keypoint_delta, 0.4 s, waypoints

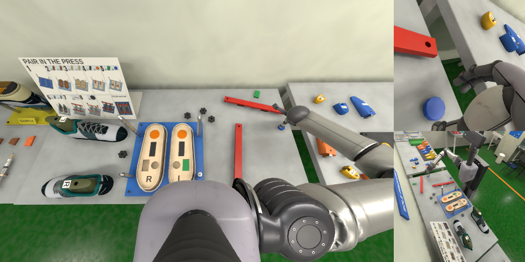R 452 593 306, 0 100 0, 89 0 46, 54, tips 12 7 104, 20 73 105, 5 73 105, -8 34 55. Base. Head 0 66. Camera 1442, 0 91 41, 100 0 0

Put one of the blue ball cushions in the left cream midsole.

R500534500512500507487500494t500506500i500492500m500492500r500500500 B500500500 E500500
